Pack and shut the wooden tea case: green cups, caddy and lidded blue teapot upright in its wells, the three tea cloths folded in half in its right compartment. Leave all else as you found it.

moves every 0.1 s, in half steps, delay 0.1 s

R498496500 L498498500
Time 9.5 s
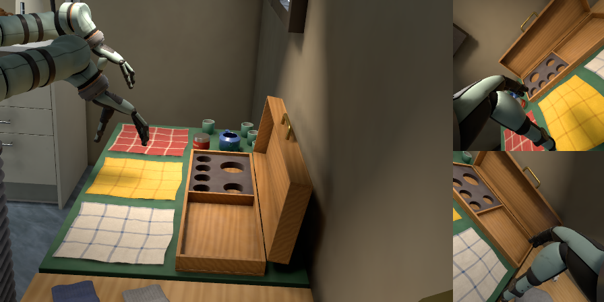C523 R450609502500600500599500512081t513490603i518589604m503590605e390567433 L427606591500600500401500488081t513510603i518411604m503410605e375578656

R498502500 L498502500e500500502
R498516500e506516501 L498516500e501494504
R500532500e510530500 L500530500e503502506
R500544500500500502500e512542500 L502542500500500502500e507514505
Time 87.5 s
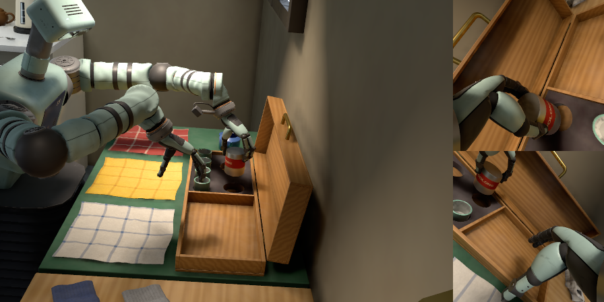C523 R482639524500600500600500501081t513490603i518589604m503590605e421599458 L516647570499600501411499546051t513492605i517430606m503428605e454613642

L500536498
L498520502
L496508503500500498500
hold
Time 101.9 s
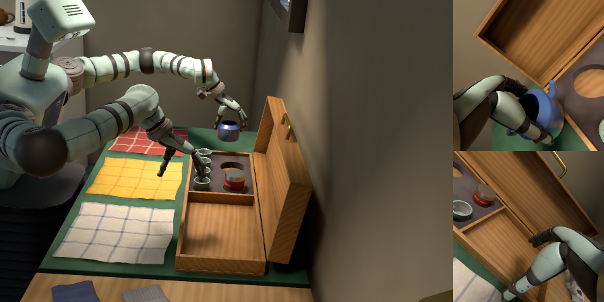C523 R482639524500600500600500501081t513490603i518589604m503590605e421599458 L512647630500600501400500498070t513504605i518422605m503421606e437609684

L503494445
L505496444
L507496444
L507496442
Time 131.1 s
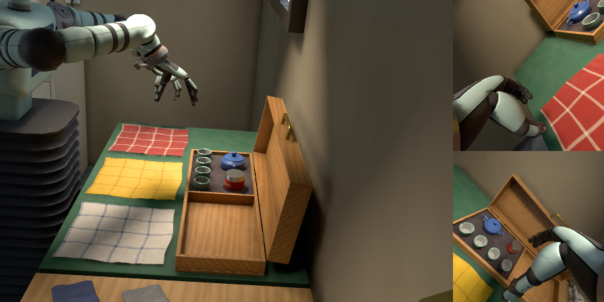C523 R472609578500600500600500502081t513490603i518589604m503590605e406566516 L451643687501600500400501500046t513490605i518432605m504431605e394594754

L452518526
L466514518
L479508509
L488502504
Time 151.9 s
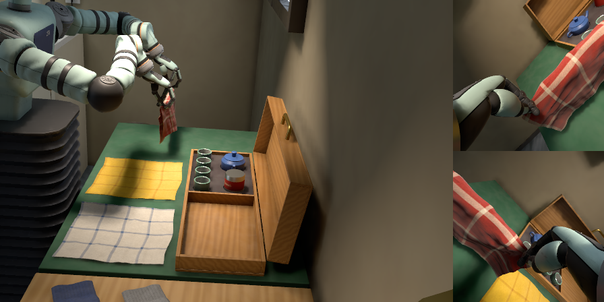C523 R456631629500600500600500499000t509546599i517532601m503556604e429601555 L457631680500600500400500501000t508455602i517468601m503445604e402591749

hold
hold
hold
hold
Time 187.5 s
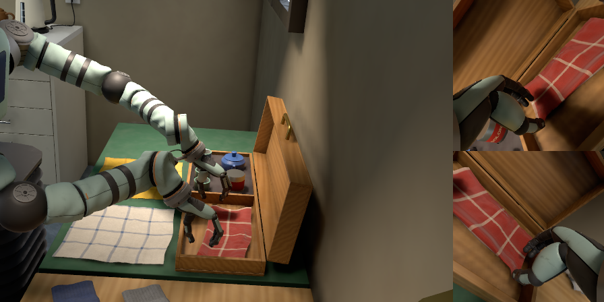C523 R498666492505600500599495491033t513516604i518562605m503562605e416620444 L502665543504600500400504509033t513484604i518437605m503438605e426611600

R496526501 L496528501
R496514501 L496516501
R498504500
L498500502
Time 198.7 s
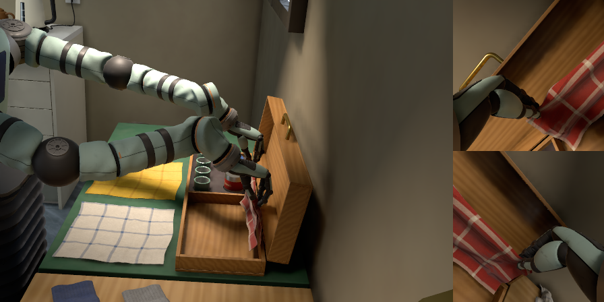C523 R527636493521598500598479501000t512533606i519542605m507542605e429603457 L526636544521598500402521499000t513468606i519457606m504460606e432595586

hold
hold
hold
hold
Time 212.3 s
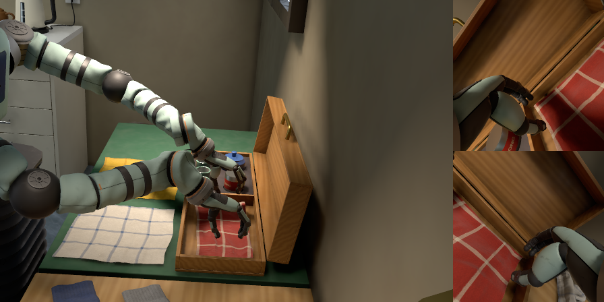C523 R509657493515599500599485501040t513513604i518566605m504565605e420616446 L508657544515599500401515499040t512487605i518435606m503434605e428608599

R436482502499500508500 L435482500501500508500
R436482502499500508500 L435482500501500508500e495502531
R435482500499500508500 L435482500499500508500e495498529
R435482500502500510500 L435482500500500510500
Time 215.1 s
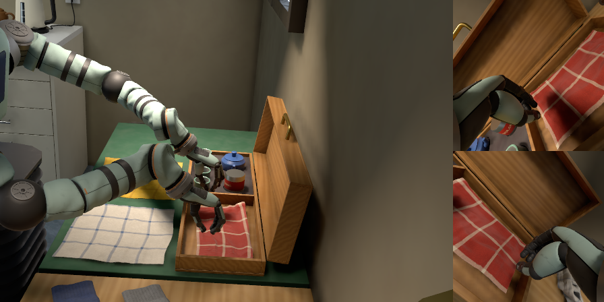C523 R504657494515599500599485501005t513531603i518548604m504551605e418618444 L503657543514599500401514499006t513470605i518452606m503451605e427610601

R549528504501500492500t500505498i500497499m500498499 L548526498500500490500
R543538503499500494500t499495502i500503501m500500501 L538536500
R529540501m500499500 L524542500499500496500
R514540500i500503501m500500501 L514538500
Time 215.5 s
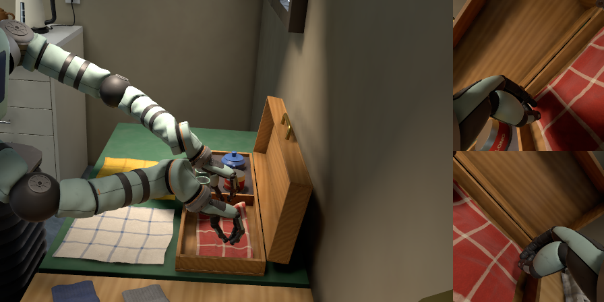C523 R514665494518598500598482501004t513532604i518547604m504549605e421619452 L512665542518598500402518499006t513470605i518451605m503451605e427611592

R506530501 L506528501
R502516502 L500516502
L498504502
hold
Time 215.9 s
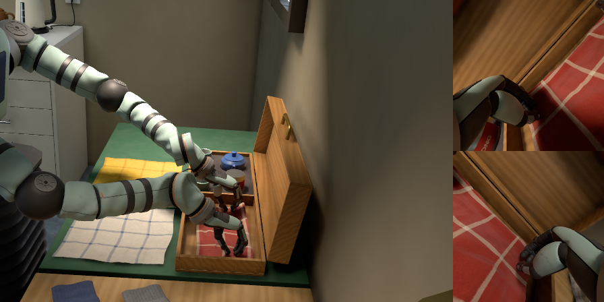C523 R515670494519598500598481501006t513530604i518549605m504549605e421620455 L514670543519598500402519499006t513470605i518451605m503451605e426613589

R496496501
hold
hold
R498498500 L496498501
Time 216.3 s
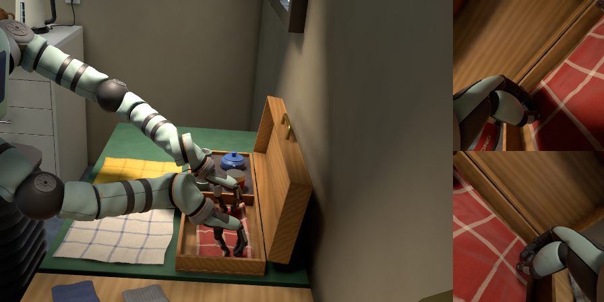C523 R515670494519598500598481501006t513530604i518549605m504549605e421620455 L514670542519598500402519499006t513470605i518451605m503451605e426613589

L496500501
R498498502 L498500502
R498500502 L498498502
L496498501
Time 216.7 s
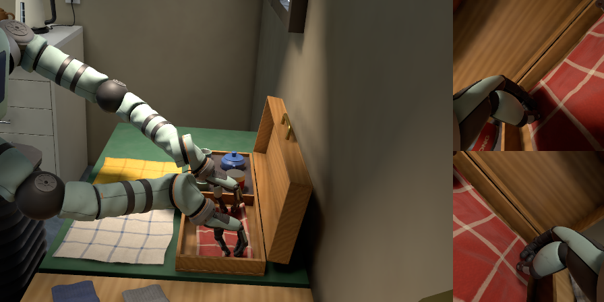C523 R515671494519598500598481501006t513530604i518549605m504549605e421620455 L514671542519598500402519499006t513470605i518451605m503451605e426613588

R498498500 L496500501
R498500500 L498500502
hold
hold
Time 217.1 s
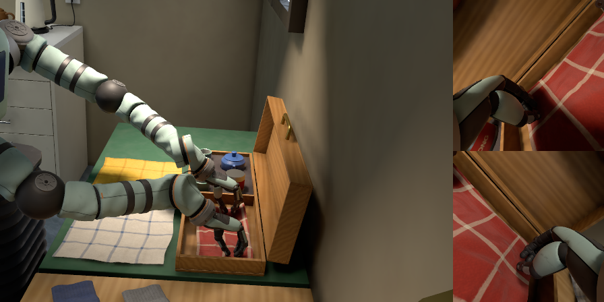C523 R515671494519598500598481501006t513530604i518549605m504549605e421620456 L514671543519598500402519499006t513470605i518451605m503451605e426613588

hold
L498500500
hold
R502498500 L502498502
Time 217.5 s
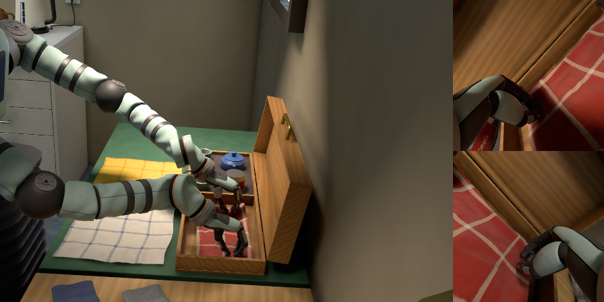C523 R515671494519598500598481501006t513530604i518549605m504549605e421620456 L514671542519598500402519499006t513470604i518451605m503451605e426613587

R506498501 L506498501
R506498501502500498500t500499501 L508498501
R508498501 L508496501500500498500
R508498499 L509496503
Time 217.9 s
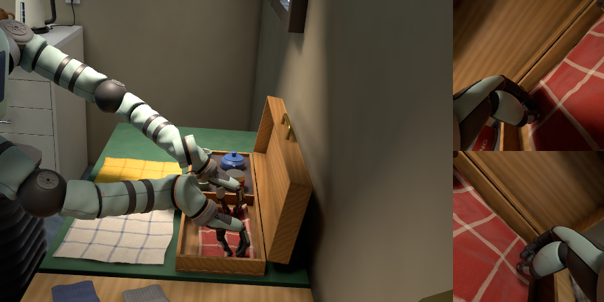C523 R517671494520598501598480501006t513530605i518549605m504549605e422619457 L516671542519598500402519499006t513470604i518451605m503451605e426612584

R508498501 L511498502
R508498501500500498500 L510496500
R508498501 L508496501500500498500
R508498501 L509496503
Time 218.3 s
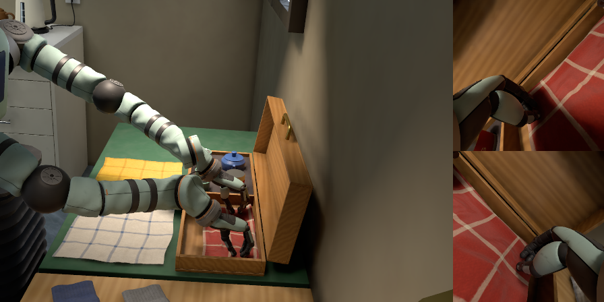C523 R520671494520598501598480501007t513530605i518549605m504549605e423618459 L519671542520598500402520499006t513470605i518451605m503451605e426610579

R506498501t501500500 L506496501
R504498499 L504496501
R502498500500500498500t501500499
Rt500500499 L494496503
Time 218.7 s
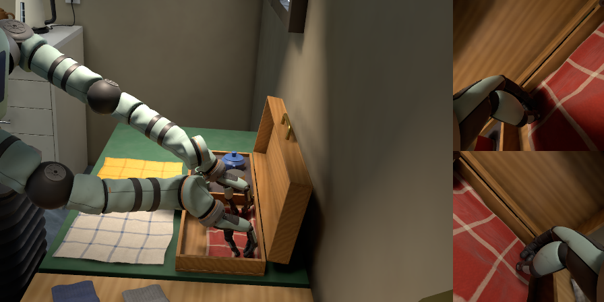C523 R521671494521598501598479501006t513530605i518549605m504549605e424617461 L521671542520598500402520499006t513470605i518451605m503451605e424608569

hold
L495494505500500498500
hold
L492496503
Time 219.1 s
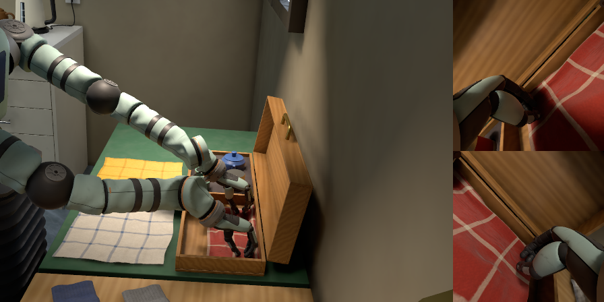C523 R521671494521598500598479501006t513530604i518549605m504549605e424617461 L521671543521598500402521499006t513470605i518451605m503451605e424608569

hold
hold
R496490501 L492490503
R496482499 L493480505
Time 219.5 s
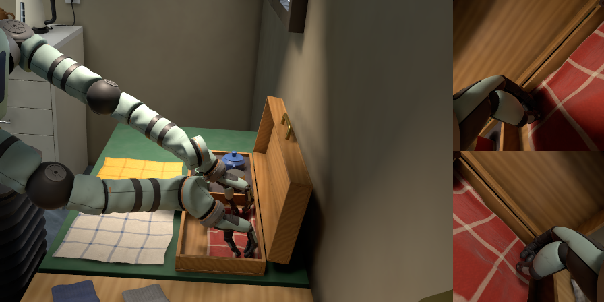C523 R521671494521598501598479501006t513530604i518549605m504549605e424617461 L521671542521598500402521499006t513470605i518451605m503451605e425608572

R495468497 L491466508
R493456495 L485456508500500502500
R479452497500500502500 L473452508
R465454497501500504500 L462452506499500504500
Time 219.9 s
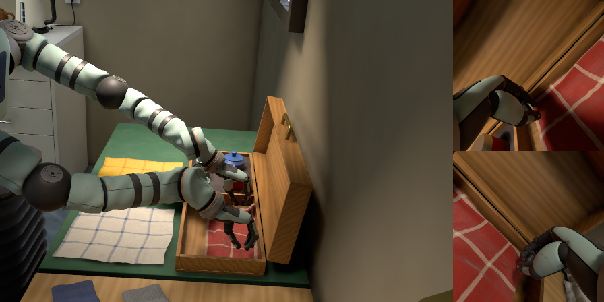C523 R520663493521598500598479501006t513530604i518549605m504549605e423616455 L519663544520598501402520499006t513470605i518451605m503451605e428609587

R455460499501500506500 L452458504499502506500
R447466500499500508500 L445464501499502506500
R443470501499500508500 L443472499499500508500e498500539
R443472501499500508500 L443474499499500508500
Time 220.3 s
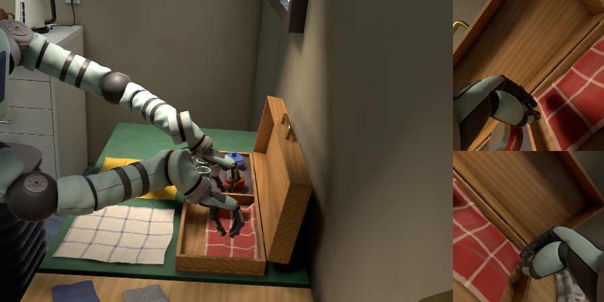C523 R509655493516599500599484501006t513530604i518549605m504549605e419617446 L508655544516599500401516499006t513470605i518451605m503451605e427610600

R443478499499500508500e487498470 L443476499499500508500
R441480499501500508500e485496470 L441480497500500510500
R441484501502500510500 L441484497502500510500
R441488501500500510500 L441488499500500510500
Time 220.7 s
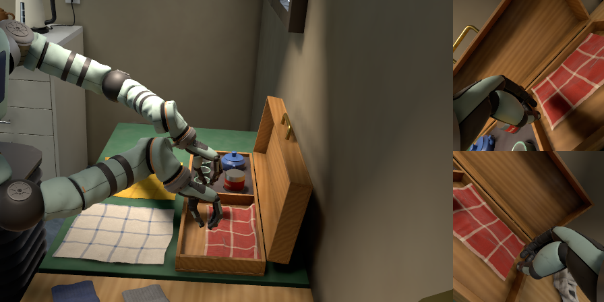C523 R496651493510599501599490501006t513530604i518549605m504549605e415617439 L495651544510599500401510498006t513470605i518451605m503451605e425611607

R439492502500500510500 L439492498500502512500
R439494502500500510500 L439494498500502512500
R445496501500500510500 L445494499500500510500
R454494501500500510500 L453496499499500508500
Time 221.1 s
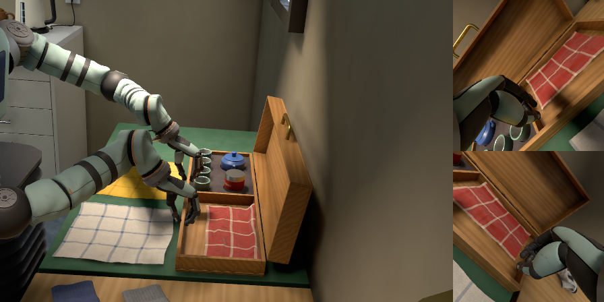C523 R483650492504600500600496501006t513530604i518549605m504549605e412618434 L482650544503600500400503499006t513470605i518451605m503451605e423613611

R466496501 L465498499501500506500
R480496501501500504500 L480496499501500504500
R490498500 L489496498
R496498501
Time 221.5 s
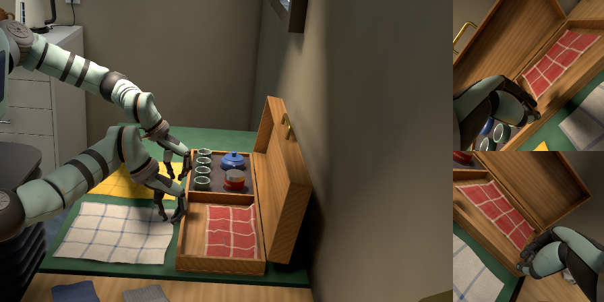C523 R478650492500600500600500501006t513530604i518549605m504549605e410618433 L477650544500600500400500499006t513470605i518451605m503451605e423614612

L498498500
hold
Rt500496501i500504501m500504500 Lt500503500i500497500m500497500
R504498501t500491501i500509501m500509500 L502500502t500508500i500492500m500492500
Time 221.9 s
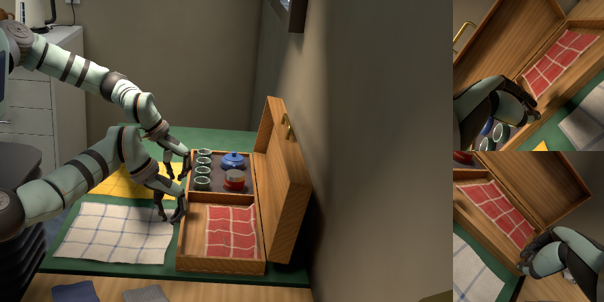C523 R478650492500600500600500501007t513530604i518549605m504549605e410618433 L477650544500600500400500499007t513470605i518451605m503451605e423614612

R510500500t500490500i500509500m500509500 L511502502t500512500i500488500m500488500
R522504500t500493500 L523506502
R532508499 L533508503
R540512500 L541512504
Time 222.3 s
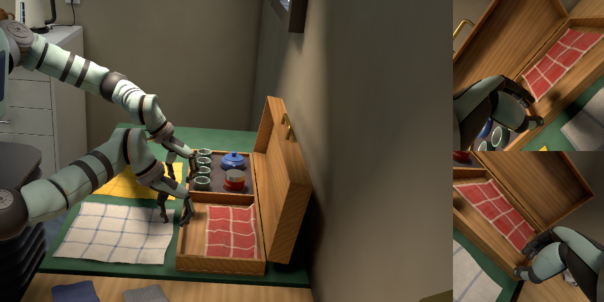C523 R484652492500600500600500501025t513521605i518558605m504558605e412618435 L483652544500600500400500499029t512481605i518440605m503440605e423613610

R544514499 L547514503500500500500
R546514499 L547514505e512488476
R548514498 L547514505
R546516499 L547516503
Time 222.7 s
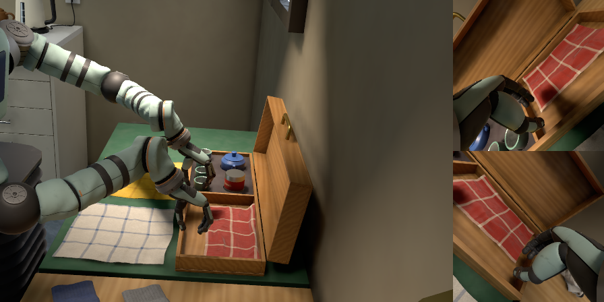C523 R495656492499600500600501501026t513520605i518558605m504558605e416618441 L494656545499600500400499499031t512482605i518439605m503439605e426611605

R544518499 L545520503
R538526498 L537528502
R526536500 L529538503
R514538500 L517540503
